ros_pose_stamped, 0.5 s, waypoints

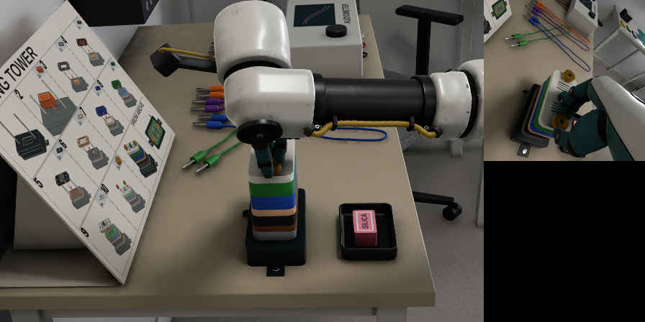R 577 -242 1000, 1 -1 -100, -28 -96 1, 18, tips 14 32 123, 24 65 125, 6 65 125, -10 42 56, -22 42 51. Base. Camera 599 524 1441, 1 -87 -50, -100 3 -8
pose: {position: {x: 0.5773, y: -0.2418, z: 1.0004}, orientation: {x: 0.990, y: -0.139, z: 0.006, w: 0.004}}
gripper: {position: 0.0176}
thumb: {thumb_x: 0.0140, thumb_y: 0.0323, thumb_z: 0.1233}
index: {index_x: 0.0237, index_y: 0.0645, index_z: 0.1246}
middle: {middle_x: 0.0065, middle_y: 0.0652, middle_z: 0.1247}
ring: {ring_x: -0.0098, ring_y: 0.0425, ring_z: 0.0559}
little: {little_x: -0.0220, little_y: 0.0416, little_z: 0.0507}
base: {forward: 0.0000, left: 0.0000, turn_left: 0.000}

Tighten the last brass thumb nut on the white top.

pose: {position: {x: 0.5773, y: -0.2417, z: 1.0007}, orientation: {x: 0.990, y: -0.139, z: 0.006, w: 0.002}}
gripper: {position: 0.0280}
thumb: {thumb_x: 0.0136, thumb_y: 0.0267, thumb_z: 0.1237}
index: {index_x: 0.0239, index_y: 0.0692, index_z: 0.1250}
middle: {middle_x: 0.0065, middle_y: 0.0701, middle_z: 0.1250}
ring: {ring_x: -0.0100, ring_y: 0.0419, ring_z: 0.0562}
little: {little_x: -0.0213, little_y: 0.0408, little_z: 0.0513}
base: {forward: 0.0000, left: 0.0001, turn_left: 0.000}
